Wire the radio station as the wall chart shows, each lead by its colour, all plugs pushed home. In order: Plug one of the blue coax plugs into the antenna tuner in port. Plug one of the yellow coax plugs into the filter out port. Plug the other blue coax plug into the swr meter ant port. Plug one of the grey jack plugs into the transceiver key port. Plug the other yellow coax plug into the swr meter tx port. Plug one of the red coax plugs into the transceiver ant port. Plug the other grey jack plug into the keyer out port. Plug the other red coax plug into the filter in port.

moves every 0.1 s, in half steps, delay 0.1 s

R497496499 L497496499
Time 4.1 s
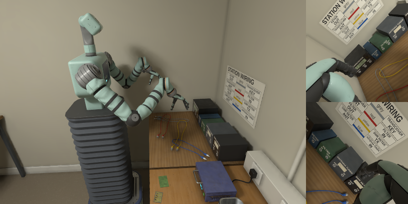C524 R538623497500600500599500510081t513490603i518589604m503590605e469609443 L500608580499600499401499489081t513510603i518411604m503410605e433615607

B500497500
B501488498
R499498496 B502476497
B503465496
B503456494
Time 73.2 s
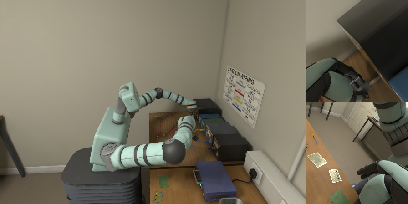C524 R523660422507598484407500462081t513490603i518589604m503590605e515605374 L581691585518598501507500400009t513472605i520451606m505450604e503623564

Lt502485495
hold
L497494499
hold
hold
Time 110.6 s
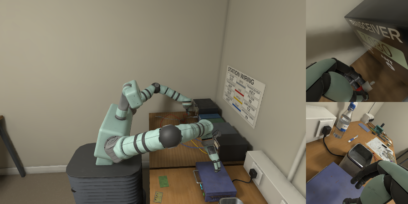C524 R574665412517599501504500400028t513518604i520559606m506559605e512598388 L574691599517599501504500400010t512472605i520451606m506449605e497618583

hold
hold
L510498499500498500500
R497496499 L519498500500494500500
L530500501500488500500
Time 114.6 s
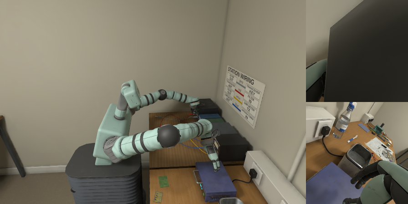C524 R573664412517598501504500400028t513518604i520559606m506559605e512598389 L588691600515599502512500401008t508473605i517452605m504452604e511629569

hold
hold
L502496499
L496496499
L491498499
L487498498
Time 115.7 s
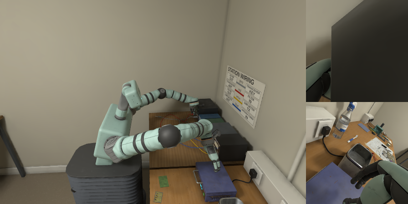C524 R574664412517598501504500400028t513518604i520559606m506559605e512598388 L586692600516599502512500401008t514473605i518452605m504453604e509626571

R489492493500486500500 L496494501t504492498i500504499m500503499
R484488489500476500500 L496490501t499500500i500499500m500499500
R478486484500470500500 L496484499t500501500i500498500m500498500
R473482482500464500500 L491468499t500501500i500498500m500498500
R470482480500460500500 L484452497t501501499i500497500m500498500
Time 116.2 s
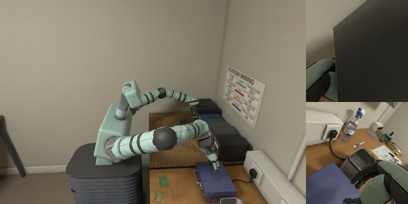C524 R569662409517598505528500404028t513518604i520559606m506559605e505595379 L586688600516599502513500401013t513476606i517450605m504451604e508624572

R472480480500458500500 L468440492t500505499i500494500m500494500
R472480478500458500500 L450434483t500507499i501491500m501490501
R470482480500458500500 L436442454500502500500t499505499i502493500m501492501
R472482480500458500500 L428452422t499502500
R472482480501458502500 L429458405498502501500i501498500m501498500
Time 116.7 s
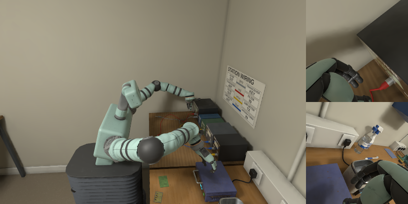C524 R562657404514598510563499423028t513518604i520559606m506559605e492597363 L572674590517598502512500401028t513482604i519441605m505441605e496609579

R472482480503458501500 L432460400i501499500
R472482480502458499500 L432460400499502503500t500499500
R472480480500458500500e452538455 L432460400501504502500
R472480480500458500500 L432462400
R475482481500460500500 L432462400499504503500
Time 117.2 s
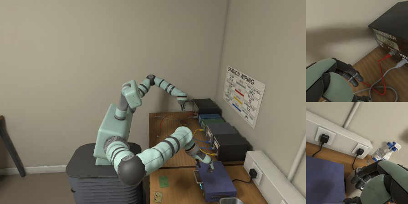C524 R554653399508598516589500454028t513518604i520559606m506559605e477606349 L554664564518598502509501400028t513481605i520441605m505440605e489598579

R475482483500462500500 L432460400
R476484485500466500500 L430460401498502501500
R482486489500474500500 L432460400498502501500
R487490494500482500500 L432462402499504503500
R492494496 L435464404
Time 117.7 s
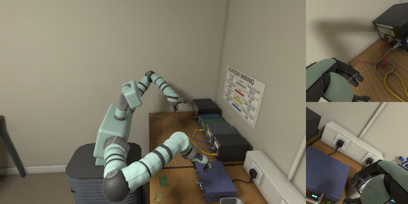C524 R549650395504598517598499480028t513518604i520559606m506559605e467612344 L536653537518598501505500400028t513481605i520441605m505440605e489589570

R496496499501498502500 L436464407
L448470424498502501500
L462478447
L479488473
hold
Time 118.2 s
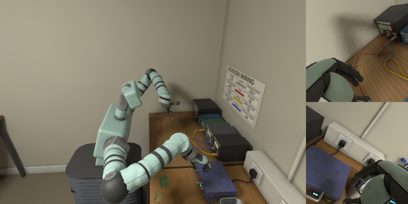C524 R549650395503598518598500481028t513518604i520559606m506559605e467612344 L524647519518598501504500400028t513481605i520441605m505440605e491583560

hold
hold
hold
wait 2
L499498504
hold
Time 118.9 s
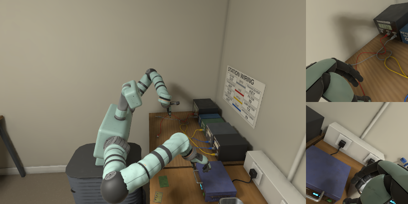C524 R549650395503598518598500481028t513518604i520559606m506559605e467612344 L524647519517598500504500400028t513481605i520441605m505440605e491583560

hold
hold
B500500503
B499501511
R499496503 B497503523
L496498506500500500500 B495504536
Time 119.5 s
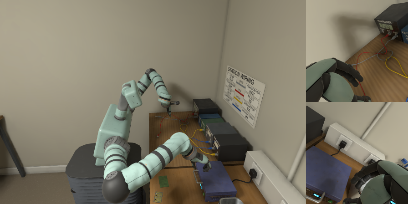C524 R551650398503598518599500483028t513518604i520559606m506559605e471612346 L523647522517598501506500400028t513481605i520441605m505440605e488583563

B493505547
B492506556
B491506564
B490507570
B489507574
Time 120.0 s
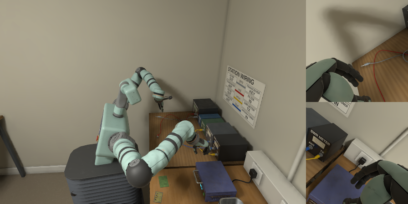C524 R558649430499598518600500504028t513518604i520559606m506559605e492612364 L506647546517599505527500404028t513481605i520441605m505440605e460583580

B489508575
B489508576
B490507574
B490506569
B491506562
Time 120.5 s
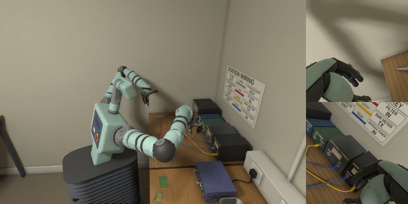C524 R556649479494598516594500534028t513518604i520559606m506559605e512612392 L471647573515599509555500416028t513481605i520441605m505440605e422583591

L499496496 B492506554
B494505544
B496503533
B497502522
B499501510
